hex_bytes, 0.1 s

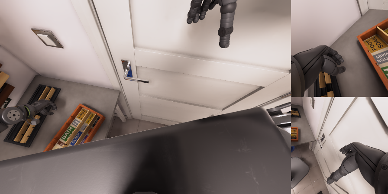R 109 157 206, 7 97 -24, -28 25 93, 81, tips 13 -10 103, 18 89 104, 3 90 105, -11 90 102, -24 88 86. L -493 647 207, 0 100 -7, -18 -7 -98, 12, tips 13 -27 104, 20 -52 106, 5 -52 105, -8 -34 56, -18 -33 50. Base. Head -12 66. Camera 728, 0 91 41, 100 0 0

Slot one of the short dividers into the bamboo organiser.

80080080080080080000080080080080080080080080080080080080080080080079078A7FA82280F67CD9F800800800800800800800800800800800800800800800800800800800800
